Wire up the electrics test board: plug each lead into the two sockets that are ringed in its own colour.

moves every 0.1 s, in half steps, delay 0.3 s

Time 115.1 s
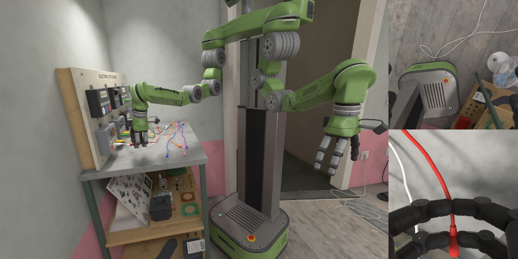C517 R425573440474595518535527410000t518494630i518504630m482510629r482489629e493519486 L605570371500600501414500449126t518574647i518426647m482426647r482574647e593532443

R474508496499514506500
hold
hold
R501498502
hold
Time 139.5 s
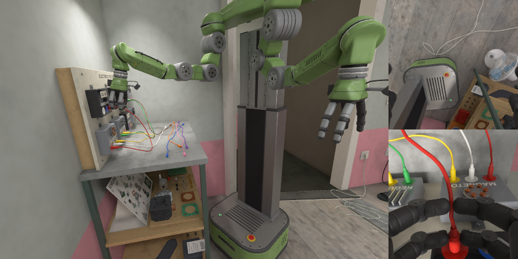C517 R406530455476597497513500401000t518491633i518507633m482513631r482487631e483491498 L605546371500600501414500449126t518574647i518426647m482426647r482574647e593507443

Rt500520484i500471475m500473479r500527479
Rt500518487i500474479r500526480
Rm500473480
Rt500516488
hold
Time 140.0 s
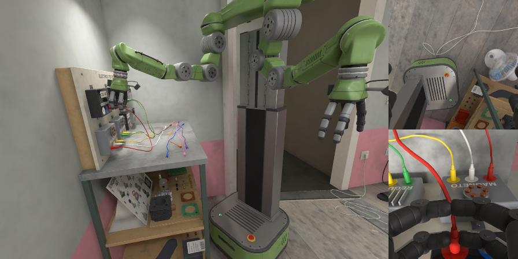C517 R406531455476597497513500401000t518494629i518503629m482511629r482490629e483491498 L604546371500600501414500449126t518574647i518426647m482426647r482574647e593507443

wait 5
R498498501
R496496501
R494496500
R492496500
R489496501
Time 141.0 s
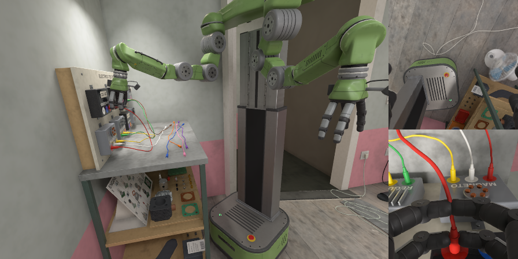C517 R406531455477597497513500401000t518494629i518503629m482511629r482490629e483491498 L605546371500600501414500449126t518574647i518426647m482426647r482574647e593507443

R487496501
hold
hold
hold
R496498501t500515489i500477481m500475482r500524482
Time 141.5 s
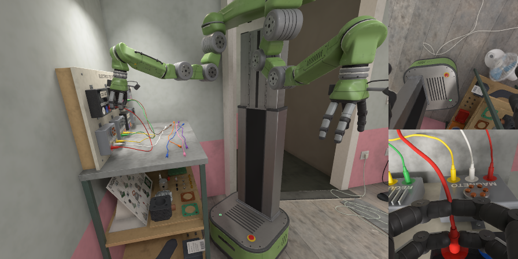C517 R406531455476597497513500401000t518494629i518503629m482511629r482490629e482491498 L605546371500600501414500449126t518574647i518426647m482426647r482574647e593507443

R501498502t500505495i500490491m500486491r500513491
R503498503t500492500i500509499m500502499r500497499
Rt500486502i500517501m500509501r500490501
Rt500486503i500518503m500510502r500489502
R503498505t500492502i500513503m500509502r500491502
R513488505t500498500i500504501m500503501r500497501
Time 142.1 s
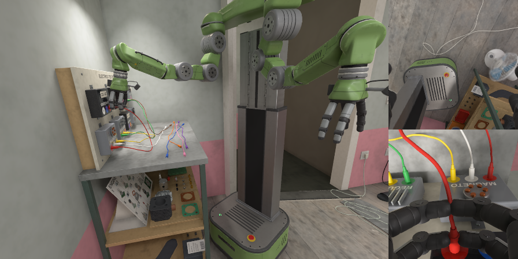C517 R406531455476597497513500401008t518486629i518510628m482514629r482486629e483491498 L604546371500600501414500449126t518574647i518426647m482426647r482574647e593507443

R527478507500502500500
R546478516498508500500
R562486524497516497500i500499500
R576496534495528495500
R587502539493540494500e563518535
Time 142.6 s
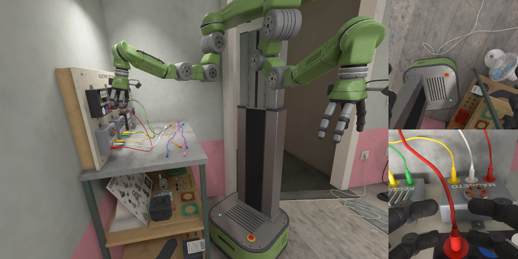C517 R410528456476597497512499401026t518479631i518521631m482521631r482479631e488491500 L604546371500600501414500449126t518574647i518426647m482426647r482574647e593507443

R592506542492546492500e565528537
R589508548490548491500
R574516564490552491500
R553526584490554489500
R523538603490552489500
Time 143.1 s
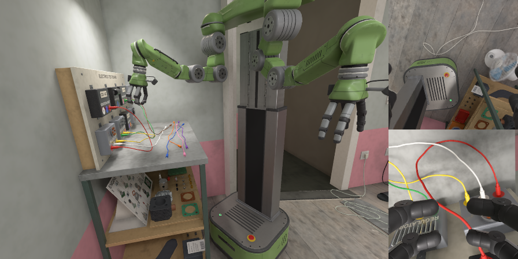C517 R432527466479598497479492402026t518479631i518521631m482521631r482479631e505497510 L605546371500600501414500449126t518574647i518426647m482426647r482574647e593507443

R497546617490550491500
R483548622490550491500
R483546622490550491500
R487546625492550492500
R491546626491550494500
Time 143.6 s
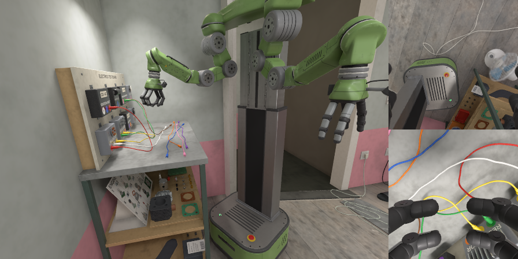C517 R439537495485599495433486428026t518479631i518521631m482521631r482479631e516503523 L605546371500600501414500449126t518574647i518426647m482426647r482574647e593507443

R494544627491548494500
R499544626493548494500
R506544623493548494500
R512544621493548494500
R516544616491546494500
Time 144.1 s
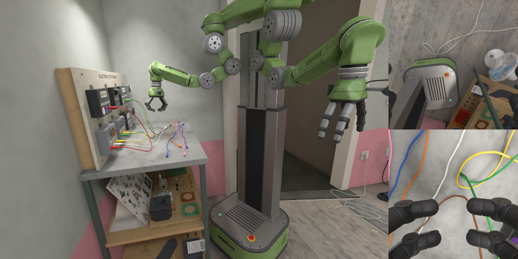C517 R437549525489599492408487463026t518479631i518521631m482521631r482479631e518507529 L605546371500600501414500449126t518574647i518426647m482426647r482574647e593507443

R517546612491546494500
R517548603493546494500
R519554596495546495500
R518554581495538495500
R516552566497528497500
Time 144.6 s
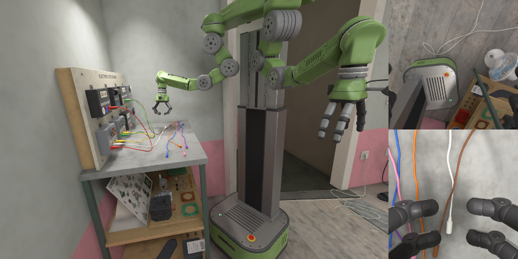C517 R440561556491599487401492507026t518479631i518521631m482521631r482479631e516509535 L605546371500600501414500449126t518574647i518426647m482426647r482574647e593507443

R511544552499520498500
R509534539500512500500
R504518524
hold
hold
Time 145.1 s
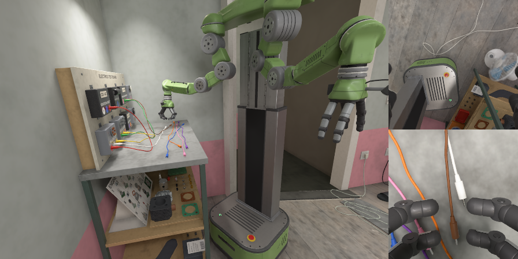C517 R444576576491598484407497536026t518479631i518521631m482521631r482479631e513513541 L605545372500600500414500449126t518574647i518426647m482426647r482574647e593507443

R500500498500500500500
hold
R502502500
R502518500
R503534503
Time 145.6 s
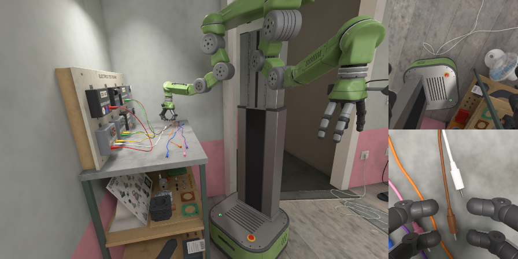C517 R444576577490598485407497536026t518479631i518521631m482521631r482479631e512513541 L605546371500600500414500449126t518574647i518426647m482426647r482574647e593507443

R502540500
R500538498500502500500
R501530496
R500520498
R500508498502500500500
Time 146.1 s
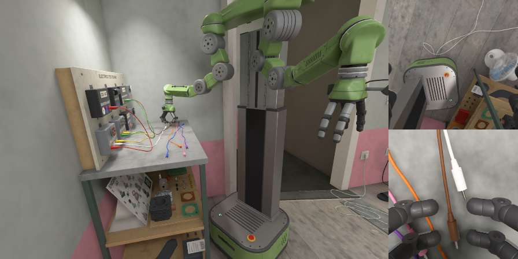C517 R444585577491598485407497537026t518479631i518521631m482521631r482479631e512516542 L605546372500600500414500449126t518574647i518426647m482426647r482574647e593507443

hold
hold
hold
hold
hold
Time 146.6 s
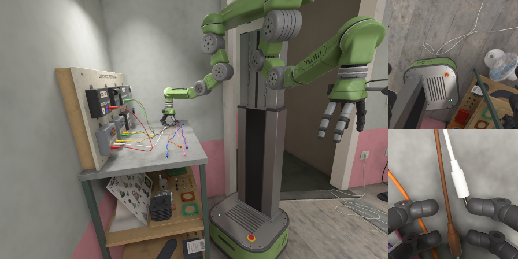C517 R444587577491599485407497537026t518479631i518521631m482521631r482480630e512517541 L605546372500600500414500449126t518574647i518426647m482426647r482574647e593507443

R502502500t500501500i500498500m500498500r500501501
R501502502t500505500i500495500m500495500r500505500
Ri500495500m500494500
Rt500504500i500495500m500494500r500505500
Rt500503500i500495500m500494500r500505500
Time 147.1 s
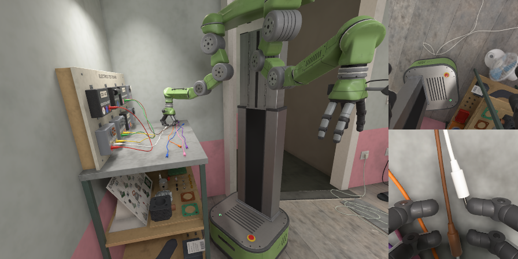C517 R444587577491599485407497537024t518480631i518520631m482520631r482480630e512517541 L605546372500600500414500449126t518574647i518426647m482426647r482574647e593507443

Ri500495500m500494499r500505500
Rt500503500i500495500m500494499r500505500
Rt500504500i500495500m500497500r500505500
Rt500504500i500495500m500501500r500499500
Rt500504500i500495500r500499500
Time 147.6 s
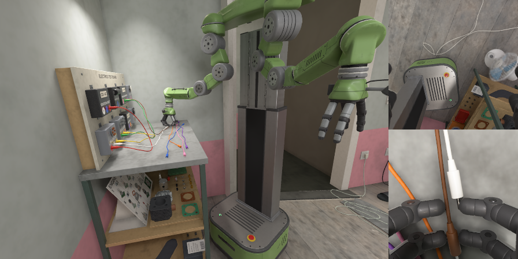C517 R444587577491599485407497537009t518486631i518511631m482511631r482486631e512517541 L605546371500600500414500449126t518574647i518426647m482426647r482574647e593507443

Rt500504500i500495500m500500499
Rt500504500i500494499
Rt500504500i500497500
Rt500503498i500493496m500494497r500505498
Rt500511492i500482487m500483490r500517491
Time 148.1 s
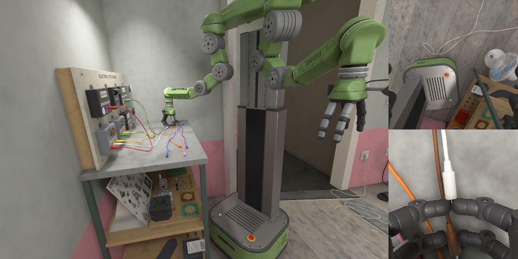C517 R444587577491599486407497537000t518492631i518506631m482512631r482485630e512517541 L605546371500600500414500449126t518574647i518426647m482426647r482574647e593507443

Rt500517486i500473477m500475481r500526482
Rt500519484i500471473m500474479r500527480
Rt501517486i500473476m500475480r500527480
hold
Rm500475481r500527481
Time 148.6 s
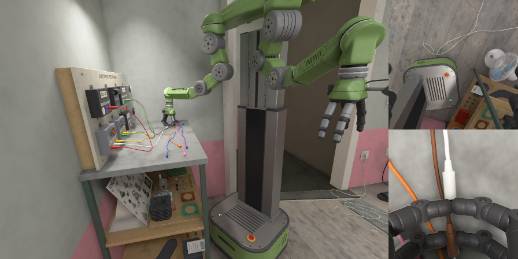C517 R444588577491598485407497537000t518494629i518504630m482508629r482487629e512517541 L605546371500600500414500449126t518574647i518426647m482426647r482574647e593507443

hold
Rt499517487
R500496500
R500490500
R500480500
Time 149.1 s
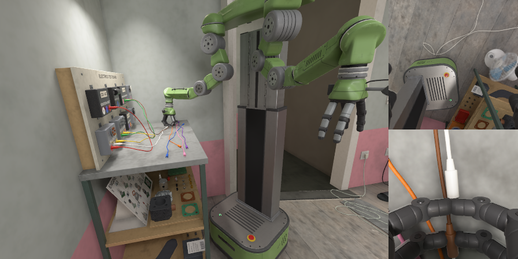C517 R444588577491599485407497537000t519494629i518503630m482508629r482487629e512517541 L605546371500600500414500449126t518574647i518426647m482426647r482574647e593507443

R502468500
R502456500
R502454500
R500470502
hold
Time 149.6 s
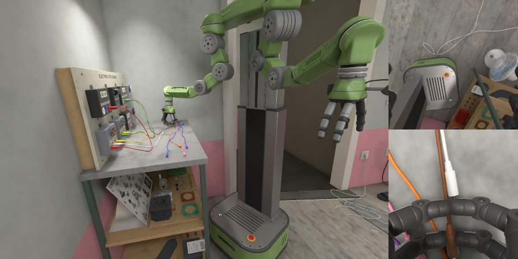C517 R444581577491598485407497537000t518494630i518503630m482508629r482487629e513515541 L604545372500600500414500449126t518574647i518426647m482426647r482574647e593507443

R502500500
hold
hold
R489496501502484500500
R477492502505468503500
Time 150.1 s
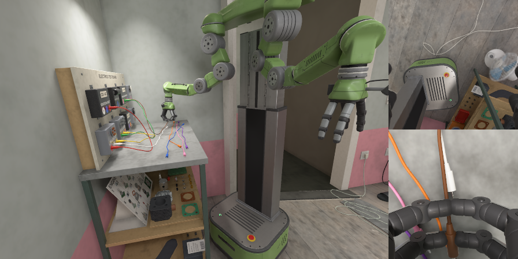C517 R444577577491598485407497537000t518494630i518503630m482508629r482487629e513513541 L605545372500600500414500449126t518574647i518426647m482426647r482574647e593507443

R467490502509456506500
R462490503509450506500
R460490504509448506500
R461490507511448507500
R461488507511446507500
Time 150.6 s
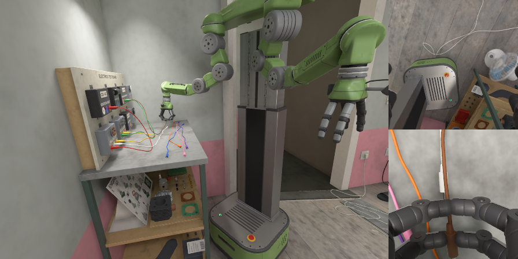C517 R439576577491599488401493512000t518494630i518503630m482508629r482487629e508513543 L605546372500600500414500449126t518574647i518426647m482426647r482574647e593507443

R461488507511446507500
R461488509511446507500
R461488509511446507500
R460488510511446507500
R458488510511446507500
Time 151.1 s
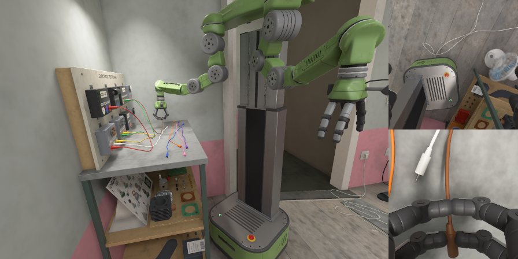C517 R426573579491599493411489456000t518494630i518503630m482508629r482487629e499513546 L604546372500600500414500449126t518574647i518426647m482426647r482574647e593507443

R458490510511448507500
R458494512511448507500
R458500512511446507500
R460506512511446507500
R460510512511446507500
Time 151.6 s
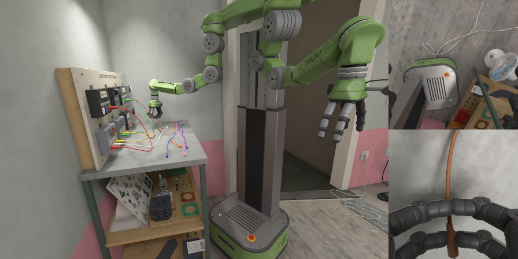C517 R415571582488599497440490421000t518494630i518503630m482508629r482487629e490511549 L604545372500600500414500449126t518574647i518426647m482426647r482574647e593507443

R458514510511448507500
R459516508509450506500
R461514509509456506500
R464512505507472506500
R467510502503484505500
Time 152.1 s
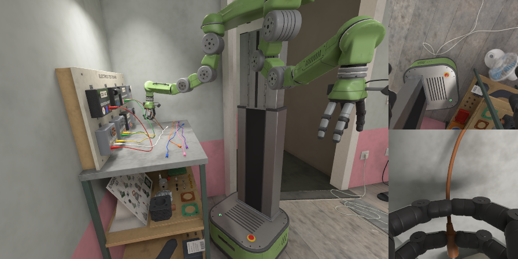C517 R403574585484599499486497401000t518494630i518503630m482508629r482487629e482510552 L604545372500600500414500449126t518574647i518426647m482426647r482574647e593507443

R482506499
R496500499
hold
hold
R502496500
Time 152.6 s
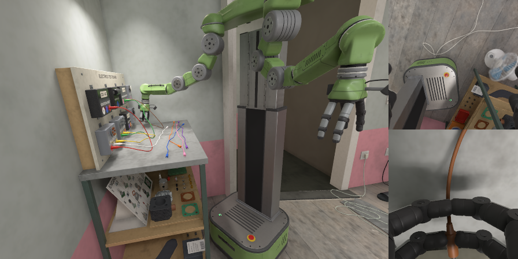C517 R395578586482598498506500400000t518494630i518503630m482508629r482487629e476507554 L604545372500600500414500449126t518574647i518426647m482426647r482574647e593507443

hold
hold
R488494497
R476492496
R478490496
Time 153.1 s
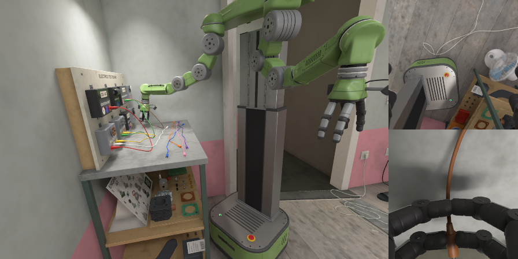C517 R395577586481598499506500400000t518494630i518503630m482508629r482487629e476507554 L604545372500600500414500449126t518574647i518426647m482426647r482574647e593507443

R488492497
R492494498502500500500
R494494499
R496496499
R496498499
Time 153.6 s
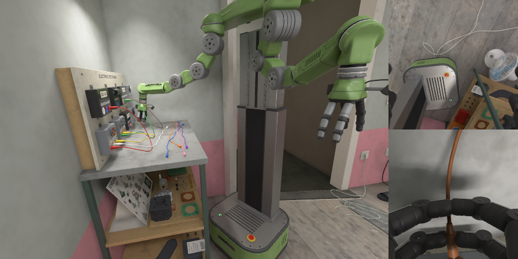C517 R390576585481598499506500400000t518494630i518503630m482508629r482487629e471503555 L604545372500600500414500449126t518574647i518426647m482426647r482574647e593507443

hold
hold
hold
R498496500500500502500
R494494500499500504500
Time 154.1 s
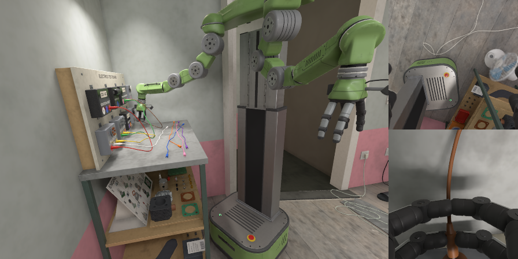C517 R388576585481598499506501400000t518494630i518503630m482508629r482487629e470502555 L604545372500600500414500449126t518574647i518426647m482426647r482574647e593507443

R492488500500500508500
R490482499499500510500
R485478500499500512500
R484476500499500512500m500474480
R477476500500500515500
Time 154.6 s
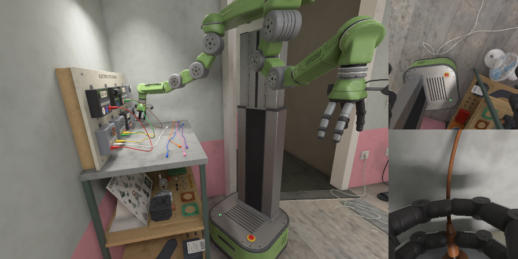C517 R388575585477597499506500400000t518494630i518503630m482508629r482487629e472504555 L605545372500600500414500449126t518574647i518426647m482426647r482574647e593507443

R475480500501500513500m500473478
R476482498499500510500r500526481
R472482497
Rr500526480
Rm500472476r500527480
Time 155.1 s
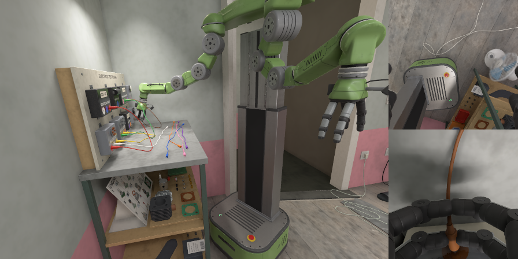C517 R386573585470595498507500400000t518494629i518504630m482509631r482488630e474506554 L605545372500600500414500449126t518574647i518426647m482426647r482574647e593507443

hold
hold
R494492500t500515488i500476479m500475479r500524482
R500496500t500504495i500491491m500488489r500512491
R502498500t500490501i500510499m500505497r500497499
Rt500486502i500517501m500511499r500492501
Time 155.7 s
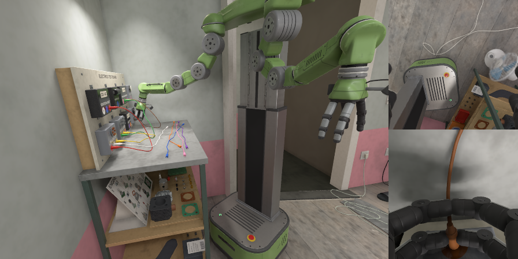C517 R385573585469595498507500400000t518494629i518504630m482509631r482488630e474506554 L605545372500600500414500449126t518574647i518426647m482426647r482574647e593507443

Rt500485504m500512501r500490502
R506498500t501487503m500508502
R516486502t501489503m500503501r500497501
R526470503
R540450496500496500500t500502500r500501500
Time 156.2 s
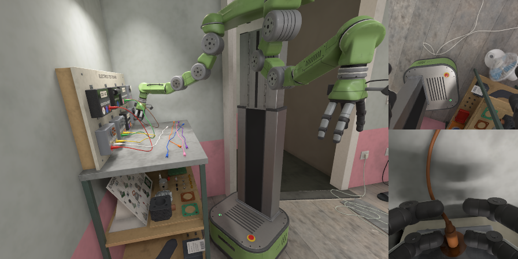C517 R385572585468595498506500400026t519478631i518520630m482521631r482479631e475507554 L604546371500600501414500449126t518574647i518426647m482426647r482574647e593507443

R551432488502490499500t499505499
R559414480503484497500
R562400475503478497500
R565396473503474495500t500501500e528488489
R565398471504472493500
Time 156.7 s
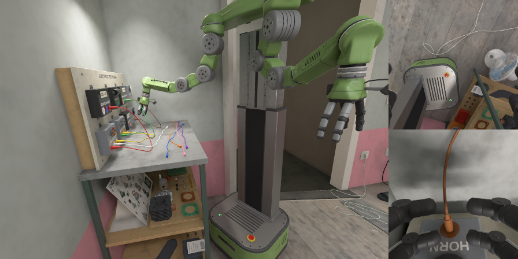C517 R397555582468595497515502401026t518479631i518520631m482521631r482479631e484510551 L604545372500600500414500449126t518574647i518426647m482426647r482574647e593507443

R564410459504470493500
R562428444504468493500
R556466419504468493500
R550500401504470493500
R547518390504470493500
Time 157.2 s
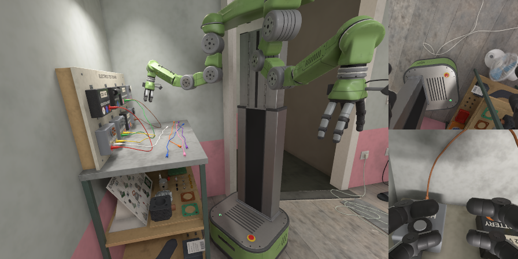C517 R414532570473596495541506409025t518479631i518520631m482521631r482479631e493505546 L604545372500600500414500449126t518574647i518426647m482426647r482574647e593507443

R543522389503470495500
R536522390503472495500
R535522387504472493500
R536524385504470493500
R537522386503470495500
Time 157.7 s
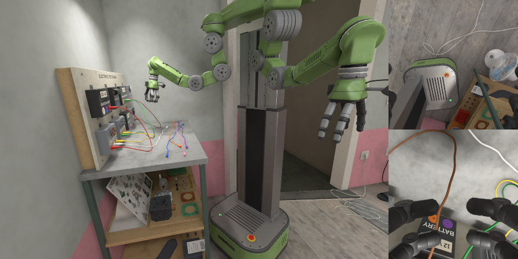C517 R425537540479598493564508423025t518479631i518520631m482521631r482479631e505509534 L605546371500600500414500449126t518574647i518426647m482426647r482574647e593507443

R540522382501470494500e529512476
R545522379501470494500
R550524379503472495500
R550522379503472495500
R552522379503470495500
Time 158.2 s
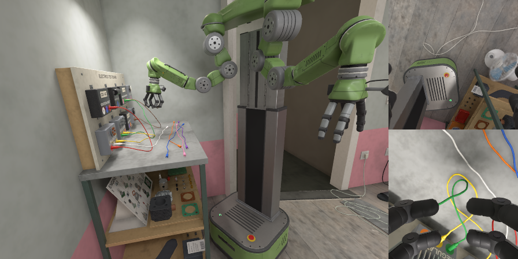C517 R436543509486599493582508444025t518479631i518520631m482521631r482479631e514512526 L605546371500600500414500449126t518574647i518426647m482426647r482574647e593507443

R555522380503470495500
R559522383503472495500
R564522388501472494500
R568522394501470494500
R572528403503470495500
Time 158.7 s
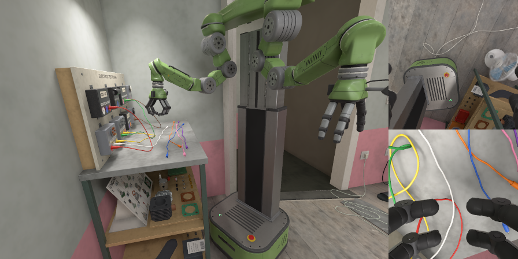C517 R449548480491599495593507465025t518479631i518520631m482521631r482479631e517512520 L605546371500600501414500449126t518574647i518426647m482426647r482574647e593507443

R573544415503470495500
R574564430503470495500
R571578442503472495500
R566588451503472495500
R555590462501476494500
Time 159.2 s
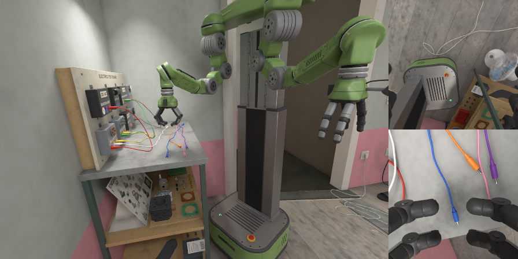C517 R470561453497600498600503495025t518479631i518520631m482521631r482479631e518515514 L605546371500600501414500449126t518574647i518426647m482426647r482574647e593507443

R542584472501482496500
R525574484500488498500
R512564495500492500500
R504548501498496500500
R501532504498498500500
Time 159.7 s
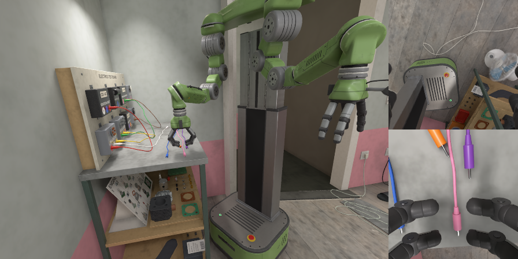C517 R481581445500600501599500511025t518479631i518520631m482521631r482479631e520522511 L605546371500600501414500449126t518574647i518426647m482426647r482574647e593507443

R499514504
hold
hold
R501502504t500505500i500495500m500495500r500505500
R500502506
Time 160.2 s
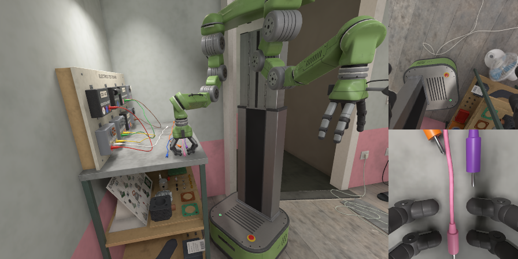C517 R481588445500600500599500513025t518479631i518520631m482521631r482480631e520524511 L605546371500600501414500449126t518574647i518426647m482426647r482574647e593507443

Ri500495500m500495500r500505500
Rt500503500i500495500m500495500r500505500
Ri500495500m500495500r500505500
Rt500503500i500495500m500495500r500505500
Rt500503500i500495500m500495500r500502500
Rt500504500i500495500m500501500r500499500
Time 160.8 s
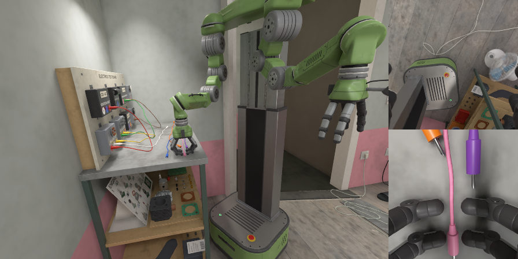C517 R481589445500600500599500513012t518486630i518513630m482514630r482487630e520524511 L605546371500600501414500449126t518574647i518426647m482426647r482574647e593507443

Rt500504500i500495500
Rt500504500i500495500
Rt500504500i500495500
Rt500504500i500495500
Rt500500499i500499499
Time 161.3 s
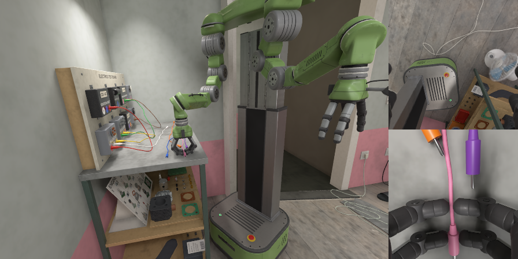C517 R481589445500600500599500513000t518490631i518507631m482513630r482487630e520524512 L605546371500600501414500449126t518574647i518426647m482426647r482574647e593507443

Rt500507495i500488492m500489494r500511494
R499498504t500514489i500478483m500479486r500521486
R500490502t500519485i500472476m500473480r500527480
R500478502t500518486i500473477
R501466504m500475482
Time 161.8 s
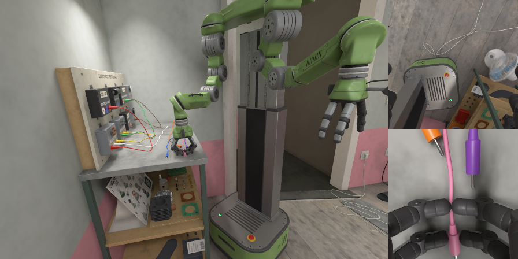C517 R481589445500600501599500513000t518491630i518505630m482511629r482489629e520524511 L605546371500600501414500449126t518574647i518426647m482426647r482574647e593507443

R496450509500506502500i500474478r500525482
R487436519501516504500
R469428542502526509500
R454426560501536511500
R442430574501542513500
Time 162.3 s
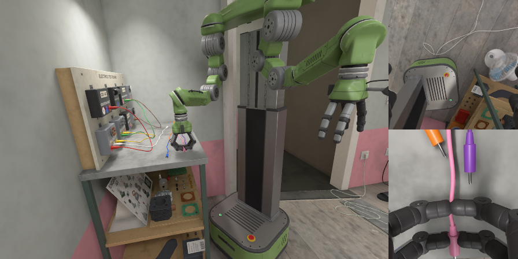C517 R480579447499600500600501510000t518493630i518504630m482510629r482489629e521521513 L605546371500600501414500449126t518574647i518426647m482426647r482574647e593507443

R433438578500544515500
R427450583502544515500
R422462585503546513500
R420468587502546515500
R419470589502544515500
